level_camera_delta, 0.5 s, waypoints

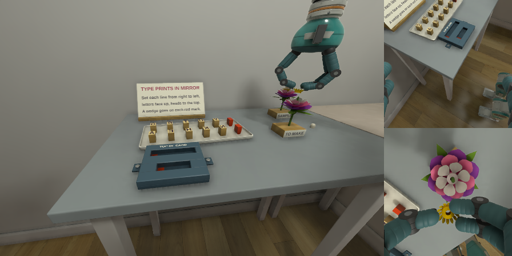R 281 68 373, -1 100 0, 85 1 -53, 13, tips 0 -18 130, 12 9 130, -12 15 131. L -299 -32 84, 57 67 47, 58 7 -81, 126, tips 0 75 145, 12 -74 147, -12 -74 147. Base. Head -17 26. Camera 209, 0 44 90, 100 0 0

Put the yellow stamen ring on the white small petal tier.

R515501507500500500497t500502498i500499499m500498499 L500500500
